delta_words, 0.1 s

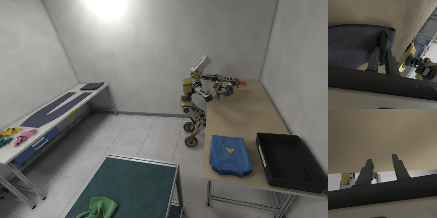R 546 982 1662, 0 100 0, -9 0 -100, 42. L 755 1079 1952, -68 66 -33, -59 -75 -29, 14. Base. Camera 1913, -7 54 84, 99 13 0

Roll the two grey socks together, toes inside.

R right 0 L right 2 up 4 tipaway 1 tipright 3 B500500500
